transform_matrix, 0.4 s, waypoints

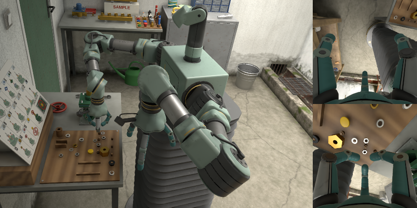R 378 -153 87, 0 0 -100, -16 -99 0, 27, tips 0 -21 132, 19 11 132, -18 11 133. L 278 299 366, 0 0 -100, 50 -87 0, 142, tips 0 82 147, 71 -41 147, -71 -41 147. Base. Camera 487 890 967, -29 -77 -57, -95 29 9
right matrix: 0.987 -0.162 0.001 0.378 -0.162 -0.987 0.000 -0.153 0.001 0.000 -1.000 0.087; gripper: 0.027; thumb: 0.000 -0.021 0.132; index: 0.019 0.011 0.132; middle: -0.018 0.011 0.133
left matrix: 0.869 0.496 0.000 0.278 0.496 -0.869 0.000 0.299 0.000 0.000 -1.000 0.366; gripper: 0.142; thumb: 0.000 0.082 0.147; index: 0.071 -0.041 0.147; middle: -0.071 -0.041 0.147
base: 0.000 0.000 0.000

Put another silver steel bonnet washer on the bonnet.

right matrix: 0.909 -0.418 0.000 0.386 -0.418 -0.909 -0.001 -0.113 0.000 0.001 -1.000 0.055; index: 0.019 0.010 0.132; middle: -0.018 0.011 0.132
left matrix: 0.869 0.496 0.000 0.278 0.496 -0.869 -0.001 0.299 -0.001 0.000 -1.000 0.366
